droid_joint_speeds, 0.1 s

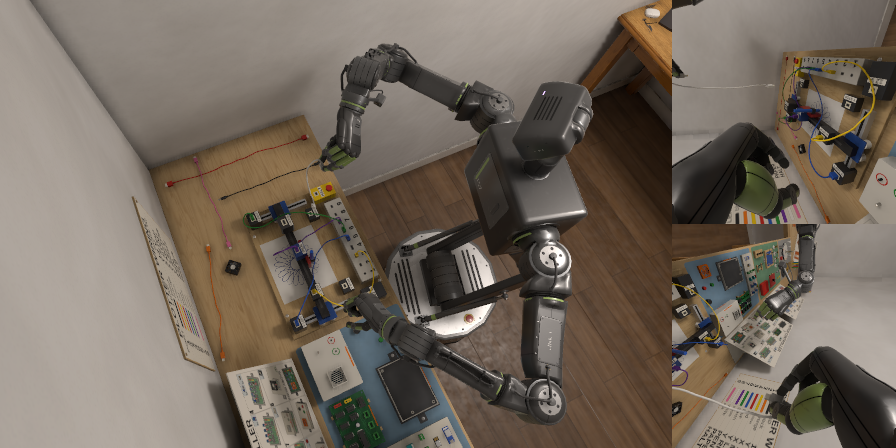R joints 93 39 -51 96 97 -71 -61, 531 -84 451, 74 20 -64, -25 97 0, 1, tips 17 36 125, 16 58 125, 7 45 65, -10 42 57, -22 41 52. L joints 85 72 -78 110 104 -45 -71, 519 249 244, 67 0 -75, 0 100 -1, 11, tips 15 -28 124, 15 -66 126, 6 -43 74, -10 -40 66, -21 -39 59. Torso joints 460. Base. Camera 628 468 1424, -9 -37 -92, -99 17 3

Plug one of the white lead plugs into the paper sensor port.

[0.00, 0.00, 0.00, 0.00, 0.00, 0.00, 0.00, 1.00, 0.000, 0.000, 0.000, 0.000, 0.000, 0.000, 0.000, 0.000, 0.000, 0.000, 0.000, 0.000, 0.000, 0.000, 0.000, 0.00, 0.00, 0.00, 0.00, 0.00, 0.00, 0.00, 0.88, 0.000, 0.000, 0.000, 0.000, 0.000, 0.000, 0.000, 0.000, 0.000, 0.000, 0.000, 0.000, 0.000, 0.000, 0.000, 0.000, 0.000, 0.000, 0.00]
